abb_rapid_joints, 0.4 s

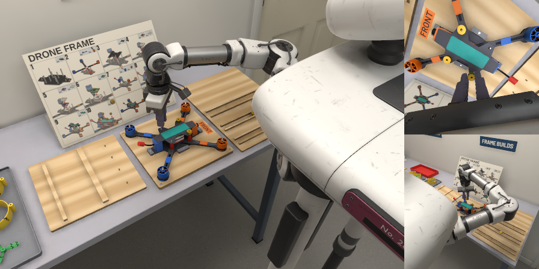R joints 39 95 -80 114 -81 97 -148, 661 140 91, 0 -1 -100, -70 72 0, 15. Torso joints 598. Base. Camera -48 486 800, 58 -41 -70, -56 -83 2
MoveAbsJ [38.6,94.9,-80.1,113.7,-81.5,97.4,-148.1], vmax, fine, tool0;
g_MoveTo 14.6;
Set_torso [597.6];
Set_base [0.0,0.0,0.0];

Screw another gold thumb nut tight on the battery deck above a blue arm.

MoveAbsJ [38.3,94.4,-80.8,114.3,-82.5,96.7,-148.6], vmax, fine, tool0;
g_MoveTo 9.0;
